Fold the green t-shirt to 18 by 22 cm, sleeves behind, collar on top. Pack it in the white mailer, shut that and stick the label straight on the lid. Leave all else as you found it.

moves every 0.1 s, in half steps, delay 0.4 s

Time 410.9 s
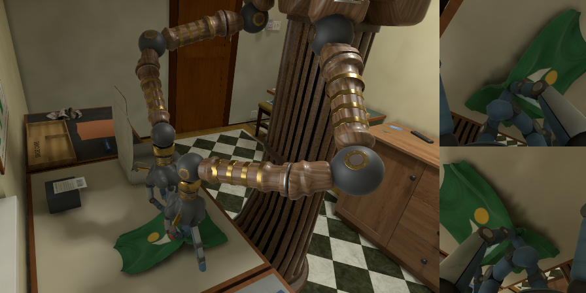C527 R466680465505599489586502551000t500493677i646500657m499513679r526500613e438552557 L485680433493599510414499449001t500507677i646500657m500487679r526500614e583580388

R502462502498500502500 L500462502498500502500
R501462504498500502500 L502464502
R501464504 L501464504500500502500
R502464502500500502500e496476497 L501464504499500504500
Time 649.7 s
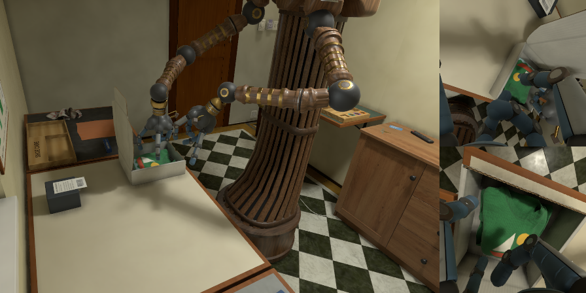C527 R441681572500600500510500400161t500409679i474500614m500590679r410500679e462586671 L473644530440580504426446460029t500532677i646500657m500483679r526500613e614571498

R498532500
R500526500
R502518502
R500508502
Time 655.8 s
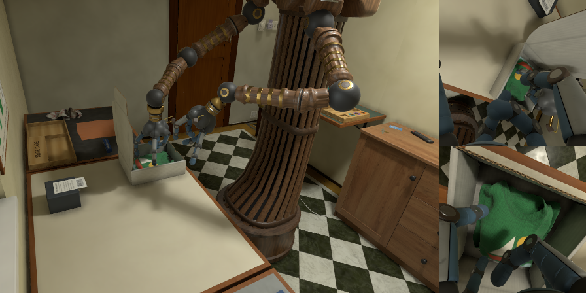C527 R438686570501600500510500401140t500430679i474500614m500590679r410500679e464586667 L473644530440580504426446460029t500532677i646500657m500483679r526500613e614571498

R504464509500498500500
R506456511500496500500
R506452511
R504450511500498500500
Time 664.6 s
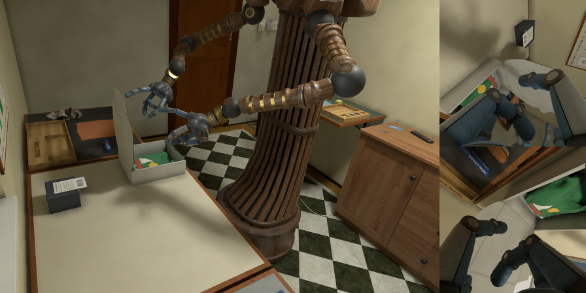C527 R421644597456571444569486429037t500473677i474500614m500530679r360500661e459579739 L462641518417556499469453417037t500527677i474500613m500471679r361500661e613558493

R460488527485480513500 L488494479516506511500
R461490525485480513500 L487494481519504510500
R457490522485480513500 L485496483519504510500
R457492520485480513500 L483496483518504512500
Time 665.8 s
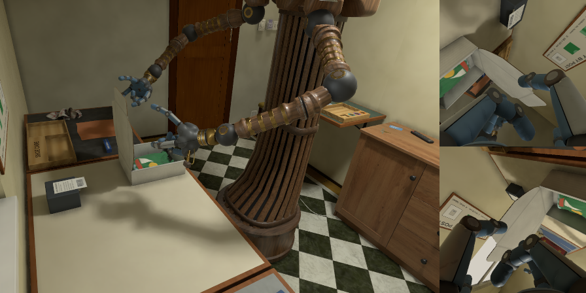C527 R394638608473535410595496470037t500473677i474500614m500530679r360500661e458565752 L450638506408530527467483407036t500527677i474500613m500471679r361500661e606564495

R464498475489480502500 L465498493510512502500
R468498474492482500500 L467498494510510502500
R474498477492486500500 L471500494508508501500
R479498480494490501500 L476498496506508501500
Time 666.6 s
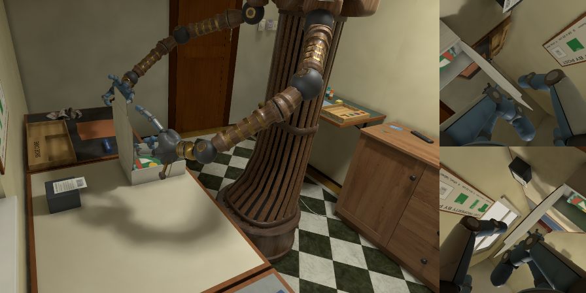C527 R379638598498519402600499498037t500473677i474500614m500530679r360500661e448566724 L436638502413519546452498412036t500527677i474500613m500471679r361500661e579565501

hold
hold
hold
hold
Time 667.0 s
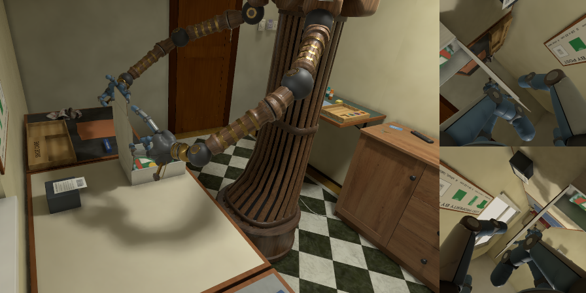C527 R377638596501517401600500502037t500473677i474500614m500530679r360500661e448568718 L434638502414518549451500413036t500527677i474500613m500471679r361500661e574566502

R505498495 L497498506
R510498490 L493498513
R516498483 L492498519
R516498481e496496479 L492498523
R519498477502500500500e496496479 L489498524
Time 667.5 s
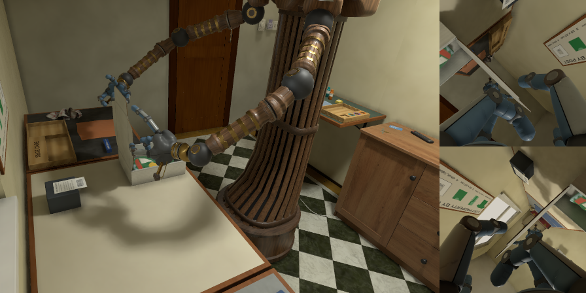C527 R377638596501517401600500501037t500473677i474500614m500530679r360500661e448568718 L434638502414518548451500413036t500527677i474500613m500471679r361500661e574566503

R517496477e497502481 L489498524
R516498479e499506482 L489496524
R519496477e499504482 L489496524
R519496477 L489498524
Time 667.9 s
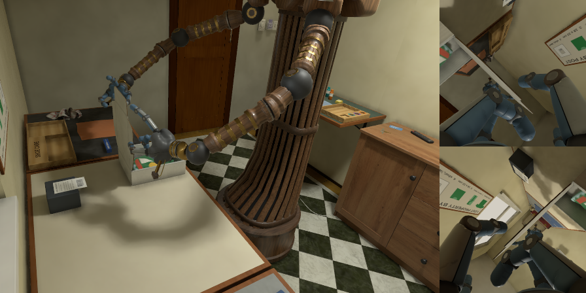C527 R380638592501517401600500501037t500473677i474500614m500530679r360500661e447567717 L431638506414518548451500413036t500527677i474500613m500471679r361500661e573567503

R518498479 L489500524
R516498483 L492498521
R510498488 L495496515
hold
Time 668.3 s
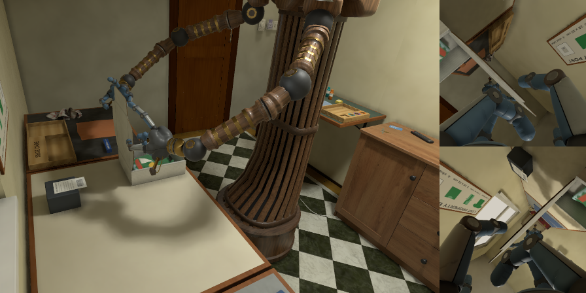C527 R383638587501517402600500501037t500473677i474500614m500530679r360500661e447568716 L428638511414518548451500413036t500527677i474500613m500471679r361500661e572567504

hold
hold
hold
hold
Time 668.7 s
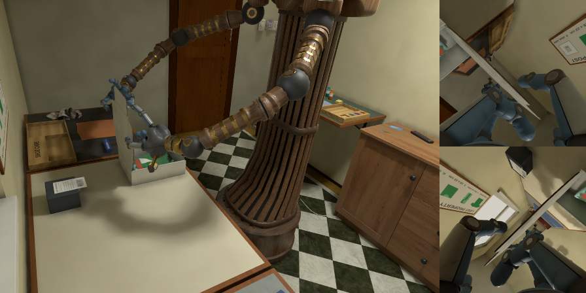C527 R386638583501517402600500501037t500473677i474500614m500530679r360500661e447568715 L426638515414518548451500413036t500527677i474500613m500471679r361500661e572568504

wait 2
Lt500495503m500506500
hold
Lt500495503m500506500
Lt500494502m500506500
Lt500491500m500506500
Lt500488497m500506500
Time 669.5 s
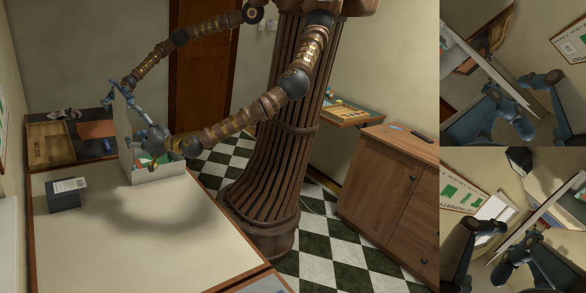C527 R386638583501517402600500501037t500473677i474500614m500530679r360500661e447568715 L426638515414518548451500413032t500525678i474500613m500473679r361500661e572568504

Lt500488495m500506499
Lt500491496m500506499
Lm500506499
Lt500493495m500506499
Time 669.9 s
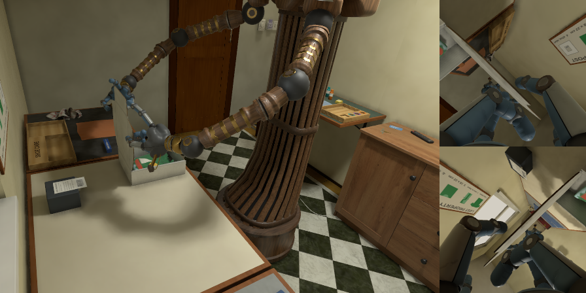C527 R386638583501517402600500501037t500473677i474500614m500530679r360500661e447568715 L426638515414518548451500413017t500516681i474500613m500480679r361500661e572568504

Lt500492494m500506499
Lt500491494m500506499
Lt500489493m500506499
Rt500507502m500494500 Lt500488492
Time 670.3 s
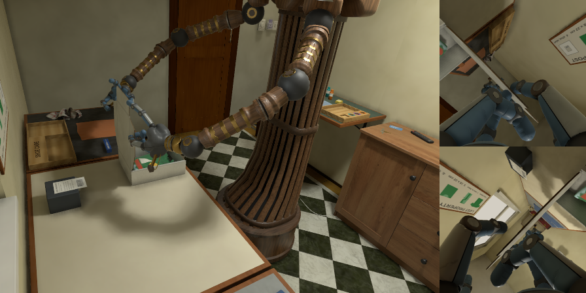C527 R386638583501517402600500501037t500473677i474500614m500530679r360500661e447568715 L426638515414518548451500413004t500508677i474500613m500484679r361500661e572568504

Rt500505503 Lt500487491m500508498
Rt500505503m500494500
Rt500506502m500494500
Rt500509499m500494500
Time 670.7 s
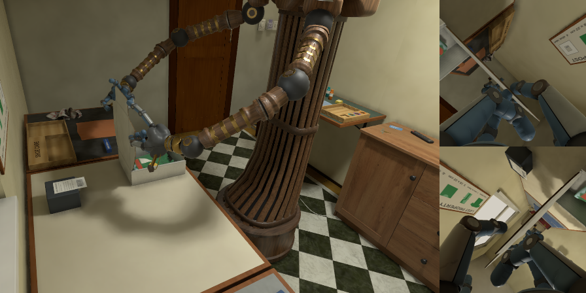C527 R386638583501517402600500501037t500473677i474500614m500530679r360500661e447568715 L426638515414518549451500413002t500506676i474500613m500485681r361500661e572568504

Rt500512497m500494500
Rt500512496m500494500
Rt500514493m500494499 L502496502500498502500
R504496501t500518489m500494499
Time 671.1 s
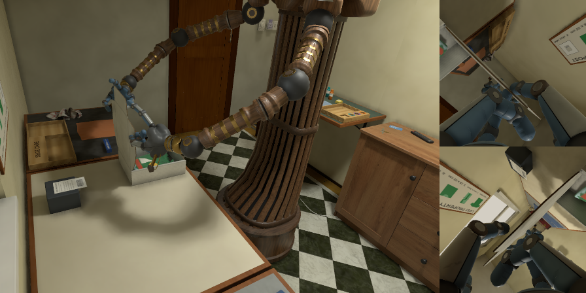C527 R386638583501517402600500501022t500481681i474500614m500522679r360500661e447568715 L426638515414518549450500413001t500506676i474500613m500486682r361500661e571568504

Rt500516490m500494499 L502498500
Rm500494499
Rt500510493m500494499
Rt500506495
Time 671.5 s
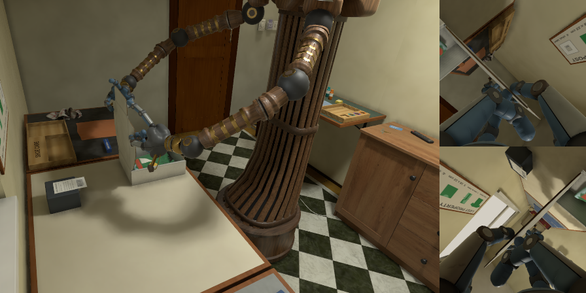C527 R386638583501517402600500501003t500494676i474500614m500517680r360500661e447568715 L426638515414517548451500413001t500506676i474500613m500486682r361500661e572568504

Rt500502497m500493498
Rt500500498
Rt500500498
R502496498
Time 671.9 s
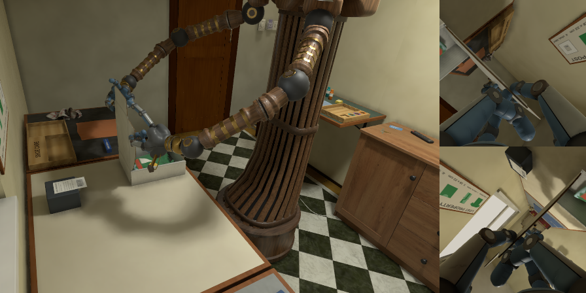C527 R386638583502517402600500502001t500496676i474500614m500517682r360500661e447568715 L426638515414517548451500413001t500506676i474500613m500486682r361500661e572568504

hold
Rt500505498
Rt500511495m500496498
Rt500514493m500495498
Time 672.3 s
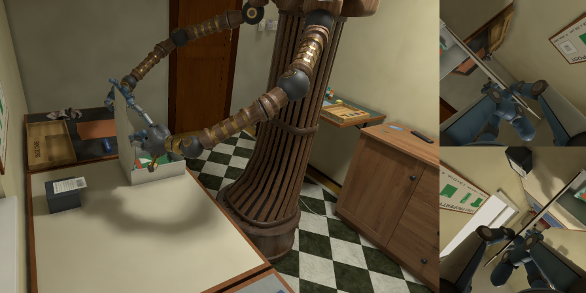C527 R386638583501517402600500501003t500491677i474500614m500514681r360500661e447568715 L426638515414517548451500413001t500506676i474500613m500486682r361500661e572568504

R506498503500502500500t500517490m500494498 L504496503
R509498504500504500500t500517489 L505496505500496500500
R511496504500504500500t500515490 L508496510500494500500
R513496505500506500500 L510498510500494500500
R516498503500506500500 L510498510500494500500
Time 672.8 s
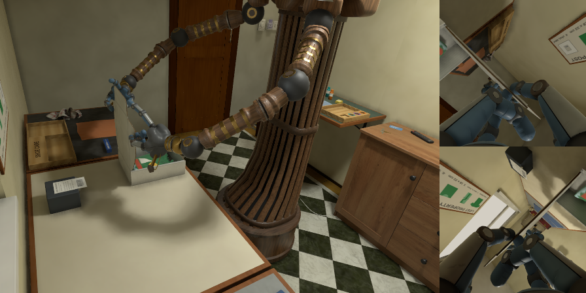C527 R386638583501517402600500501001t500494676i474500614m500515681r360500661e447568716 L426638515414517548451500413001t500506676i474500613m500486682r361500661e572568504

R516500503500508500500 L510498512500492500500
R516500503500508500500 L510500514500490500500
R516498503500510500500 L509500516502490500500
R516498501500510500500 L508498514502490500500
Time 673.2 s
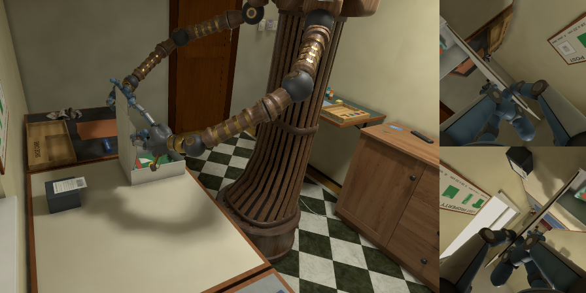C527 R387638584498518402600500498001t500496676i474500614m500516682r360500661e448569721 L428638516413517545454500411001t500506676i474500613m500486682r361500661e577569503

R518498499500512500500 L507498516500488500500t500499499
R519498497500514500500 L507498518500486500500t500496497
R521498496498514500500 L506498520500486500500t500492494
R520498494498516500500 L506498520500486500500t500486491
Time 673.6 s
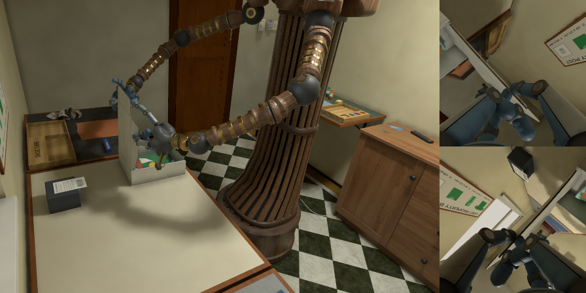C527 R389638585491518402600500491001t500496676i474500614m501516682r360500661e451571727 L429638517410517539460500408001t500507676i474500613m500486681r361500661e583572502

R520498492500516500500 L504500521500486500500t500481488m499505498
R518496491500516500500 L502498521502484500500
R520498492500516500500 L502500521500484500500
R520500492498516502500 L502500521500484502500
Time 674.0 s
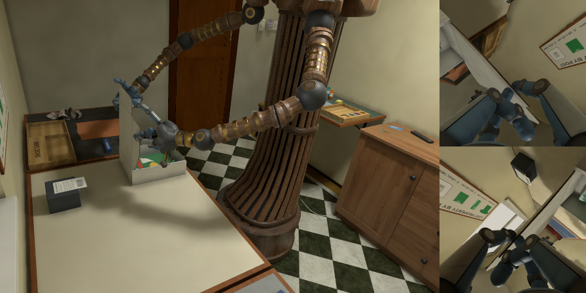C527 R392638586482518403598500481000t500496676i474500614m501516682r360500661e456578733 L431637519406518530470500405001t500511678i474500613m501490680r361500661e592578503

R518498491498516502500 L502498521500484502500
R518498491500514500500 L503498519500484500500
R518498493500516500500t500493502 L503500519500484500500
R518498493500516500500t500490503m500492497 L503500519500484500500
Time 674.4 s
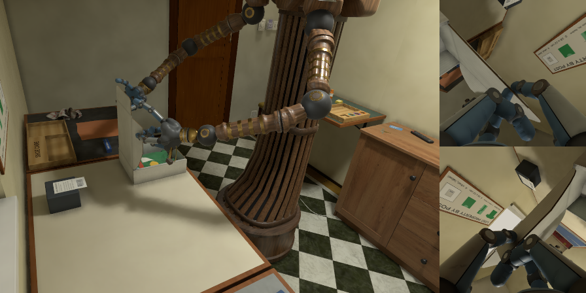C527 R394638585470518406595500470000t500498675i474500614m500516682r360500661e465589737 L432637521403518519481500402000t500508677i474500613m501489681r361500661e599589509

R518498491498516500500t500490503 L503500519500484502500
R516496491498516502500t500494501 L501498518500484502500
R516498491500516502500t500505496 L499500518502484500500
R516498491500514500500t500516491 L499498518502484500500
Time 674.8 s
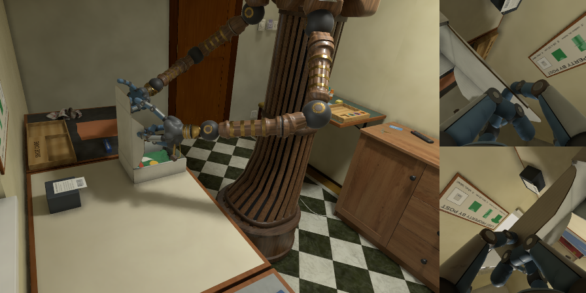C527 R397638584460518410591500459000t500496675i474500614m500514682r360500661e475601736 L432638524402518508492500400000t500507677i474500613m500488681r361500661e604602519

R514500490498510500500t500518490
Rt500516492m500499500
R505500497t500514492m500495498 L499500504500498502500
Rt500513493
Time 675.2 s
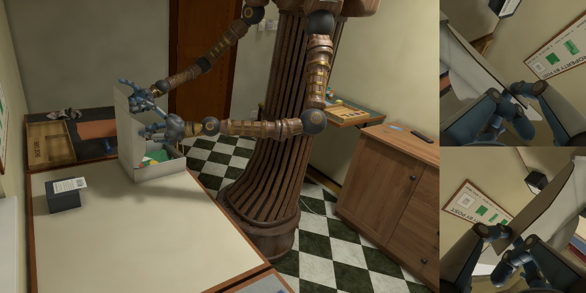C527 R399637583449518416586500449002t500487677i474500614m500508679r360500661e488613732 L432637526402518497504501400000t500507677i474500613m500488681r361500661e605614533

Rt500512494
Rt500510495m500492497
R502498500t500507496 L502498502
R502498500t500504496m500491497
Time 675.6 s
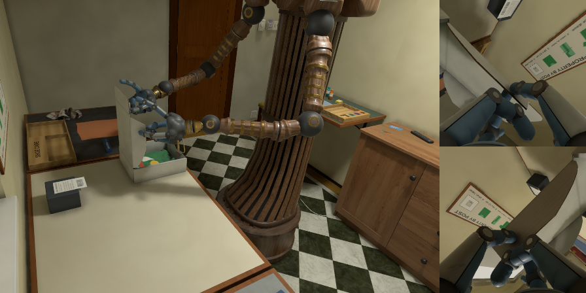C527 R399638582447518417584500446000t500498673i474500614m500513682r360500661e491616730 L432637527402517494507500400000t500506676i474500613m500488681r361500661e605616536

L502498502
hold
R504498501
hold
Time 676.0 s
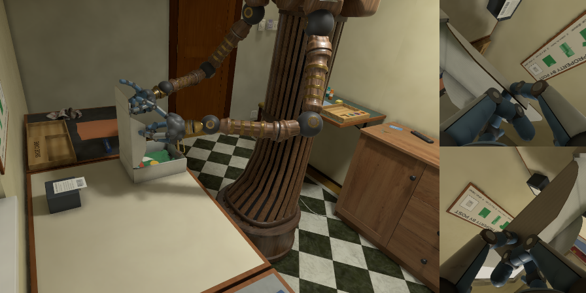C527 R399638583447517417584500446000t500500674i474500614m500515684r360500661e491616730 L432637527402517493507500400000t500506676i474500613m500488681r361500661e605616536

L501500504
R504498499500502500500 L503500507500498500500
R506498499500504500500 L504500511500496500500
R508498501500504500500 L505498517500494500500
R508498500500506500500 L504498519500492500500
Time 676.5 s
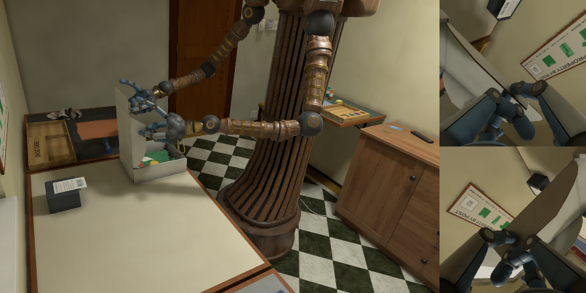C527 R399638583447517417584500446000t500498674i474500614m500514683r360500661e491616730 L432637527402517494507500400000t500506676i474500613m500488681r361500661e606616536

R509498498500506502500 L503498519500492500500
R509498498500504502500 L501500516500492500500
R507498497500506500500 L501500516498492502500
R507498497500506500500 L499500518500492502500
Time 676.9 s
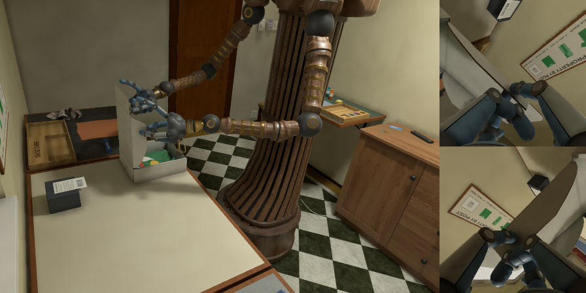C527 R399638583445518419583500444000t500498674i474500614m500513683r360500661e495619728 L433637529402518490510501400000t500506676i474500613m500488681r361500661e606620542

R509498496500504500500 L497498518500492500500
R507498495500506500500 L496498520500492500500
R507498495500506500500 L497500518500490500500
R509498496500506500500 L494500519500492500500
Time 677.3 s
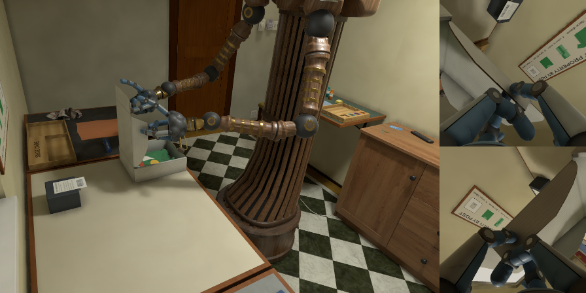C527 R400638583441518421580500440000t500498674i474500614m500513683r360500661e500622725 L433637531403517485515500401000t500505676i474500613m500488681r361500661e605626552

L494498519500492500500
R507498495500504500500 L497498516500492502500
L497500514
L500502510500498500500
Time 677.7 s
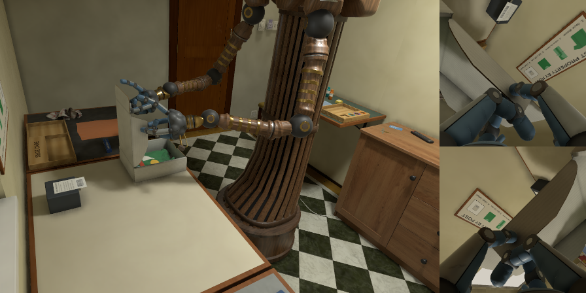C527 R400637583438518424577500437000t500498674i474500614m500513683r360500661e504625722 L432637534404518479521500402000t500504675i474500613m500487682r361500661e603629562

hold
hold
hold
hold
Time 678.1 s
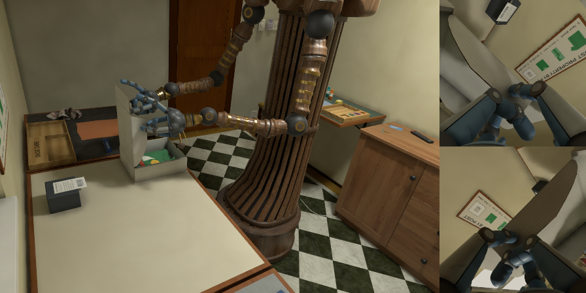C527 R401637582436518425576500435000t500498674i474500614m500513683r360500661e506626720 L430637536405517475525500403000t500502674i474500613m500486682r361500661e601631569

Lt500504503m500504498
Lt500508506m500494501
Lt500512507
Lt500509505m500494501
R505500497 L502500502t500501500m500494501
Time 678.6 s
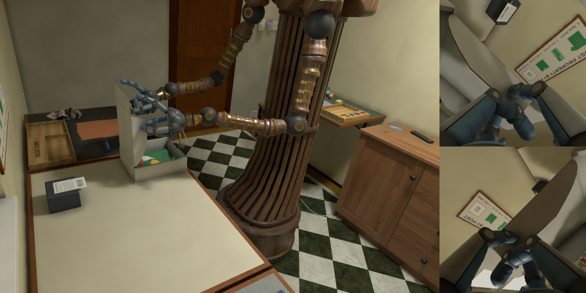C527 R401637582436518425576500435000t500498674i474500614m500513683r360500661e507626720 L430637537405517475526500403000t500503674i474500613m500486682r361500661e601632569

R505500497 Lt500495497m500494501
Lt500491495m500494501
L502500502500500500500t500487493m500494500
Lt500484491m500494500
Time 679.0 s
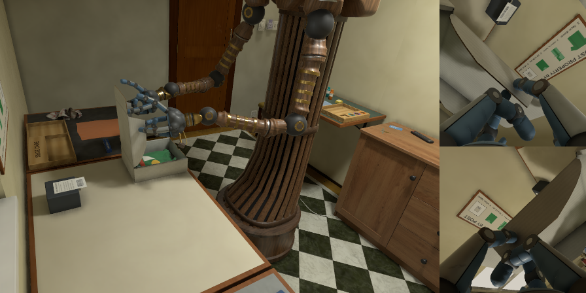C527 R401637582436518425576500435000t500498674i474500614m500513683r360500661e507626720 L430637537405517475526500403015t500515682i474500613m500481683r361500661e601632569

Lt500484490m500494500
Lt500487492m500494500
Lt500493494m500494500
Lt500500498m500493500
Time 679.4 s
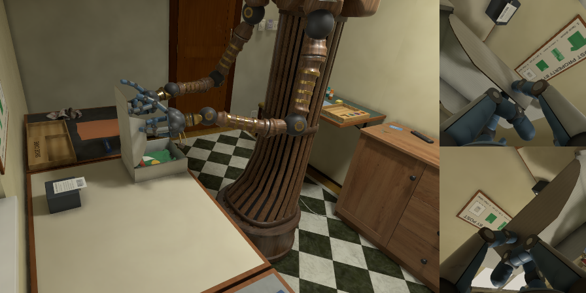C527 R401638582436518425576500435000t500498674i474500614m500513683r360500661e507626720 L430637536405517474526500403013t500506677i474500613m500474683r361500661e601632569

Lt500507502m500491501
Rt500495504m500506501 Lt500513506m500491502
Rt500490506 Lt500515507m500493501
Rt500489506 Lt500512507
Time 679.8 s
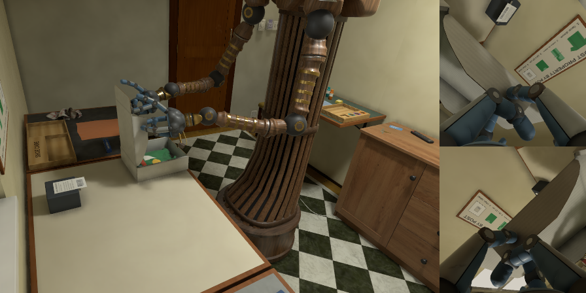C527 R401638582436518425576500435000t500498674i474500614m500513683r360500661e507626720 L430637536405517474526500403011t500498671i474500613m500467683r361500661e601632569

Rm500506501 Lt500503504
Rt500503498m500506501 Lt500492499
Rt500509495m500506501 Lt500489497
Rt500514492m500506500 Lt500483492
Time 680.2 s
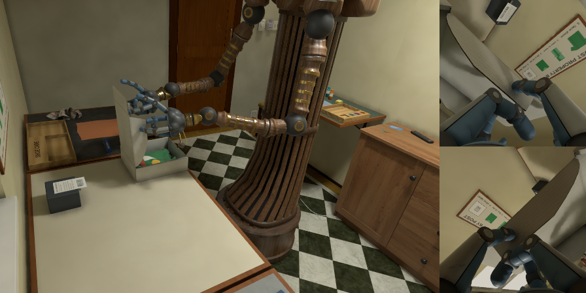C527 R401637582436518425576500435010t500488680i474500614m500518684r360500661e507626720 L430637537405517475526500403038t500516679i474500613m500458684r361500661e601632569

Rt500517490m500506500 Lt500481489
Rt500517489m500506500
Rt500514490m500506500 Lt500492494
Rt500507494m500506500 Lt500502500
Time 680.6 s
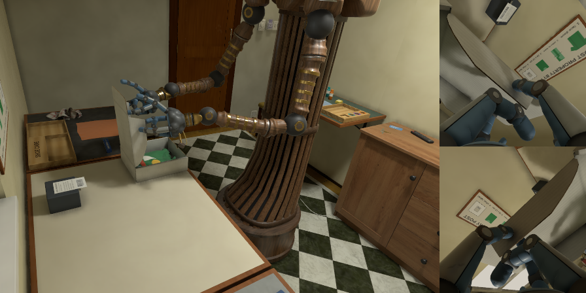C527 R401638582436518425576500435013t500491678i474500614m500524685r360500661e507626720 L430637537405517474526500403031t500508679i474500613m500457684r361500661e601632569

Rt500499500m500506500 Lt500510503
Rt500489506m500506500 Lt500510503
Rt500482510m500506500 Lt500510503
Rt500480511m500507500
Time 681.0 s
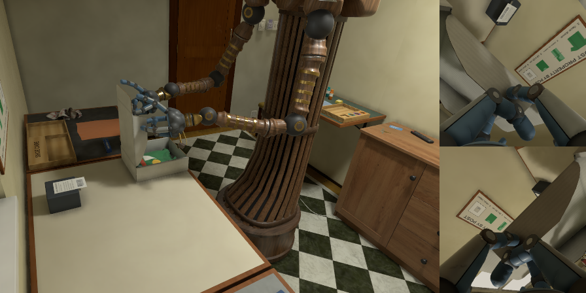C527 R401638582436518425576500435006t500505669i474500614m500531684r360500661e507626720 L430638537405517474526500403021t500498672i474500613m500457684r361500661e601632569

Rt500483509m500508501 Lt500498499
Rt500495503m500506500 Lt500489496
R500498500t500511496 L502498502500502500500t500489497
R498498498498498502500t500520491 Lt500490498
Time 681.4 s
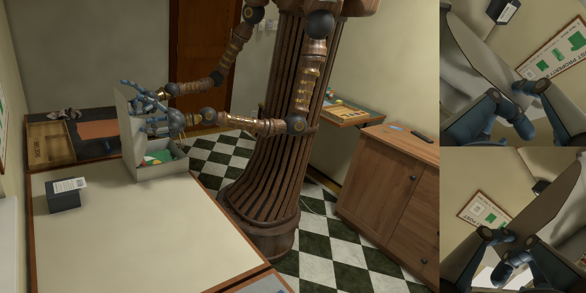C527 R401638582436518425576500435031t500487679i474500614m500538684r360500661e507626720 L430637537405517475526500403036t500513678i474500613m500457684r361500661e601632569

R500498498498496502500t500520490 L501500504500504500500t500490496
R501498496500494500500t500519489 L499500506t500490495
R503498494500494500500t500517489 L499498506500504500500
R505498493500494500500t500513491 L497498507500506500500t500500498
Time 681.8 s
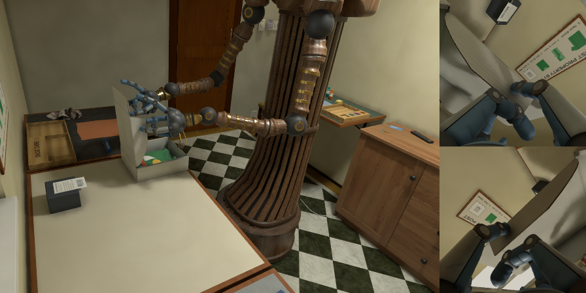C527 R400638582436517425576500435037t500487681i474500614m500543685r360500661e506626720 L430638537405517475525500403028t500505676i474500613m500457684r361500661e601631568

R508498489t500506495 L496498509t500509503
R509498487t500497500 L494498511t500510503
R511498486t500489504 L494498511t500510503
R508498489t500488504 L496498509t500504500
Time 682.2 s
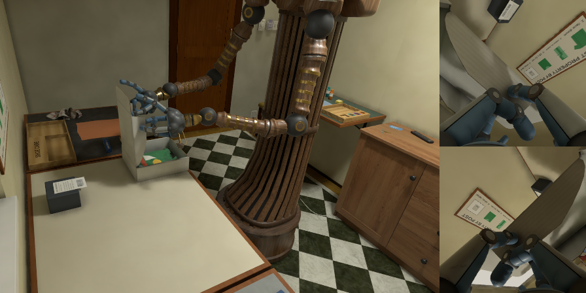C527 R400638581439517423578500438021t500503671i474500614m500544685r360500661e502624722 L430638538404518478522500403024t500501675i474500613m500457684r361500661e601630565

R505498493t500487505 Lt500494496
R505498497t500494503 Lt500482490
Rt500502501 Lt500482491
Rt500508499 Lt500484492
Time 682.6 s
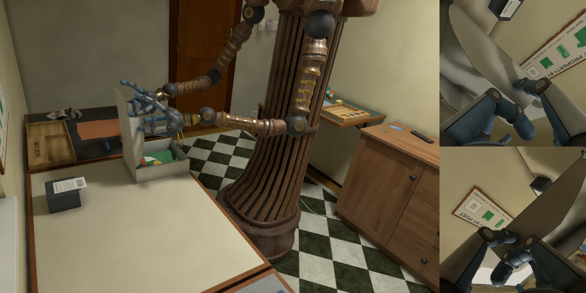C527 R401638579439517422579500438032t500492675i474500614m500544685r360500661e502624720 L428638539404518479522500402039t500516680i474500613m500457684r361500661e600630565

Rt500508500 Lt500487494
Rt500510498 Lt500492497
Rt500515493 Lt500500502
Rt500517490 Lt500511507
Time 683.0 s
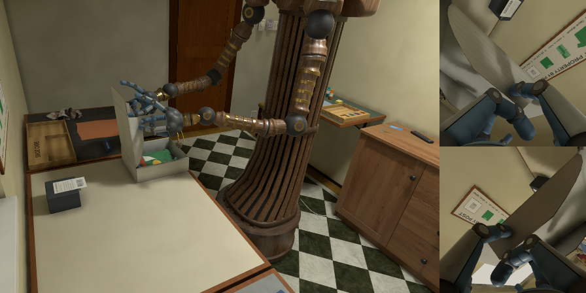C527 R401638579439517422579500438037t500486679i474500614m500544685r360500661e502624720 L428638539404518479522500402024t500501672i474500613m500457684r361500661e600630565

Rt500510494 Lt500517509
Rt500500499
Rt500490503 Lt500511503
Rt500490503 Lt500506501
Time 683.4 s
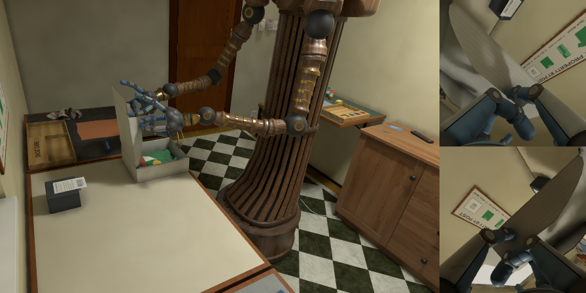C527 R401638579439517422579500438026t500498676i474500614m500544685r360500661e502624720 L428638540404518479522500402023t500500674i474500613m500457684r361500661e600630565

Rt500490503 Lt500500498
Rt500493501 Lt500488494
Rt500499499 Lt500480490
Rt500509495 Lt500481489
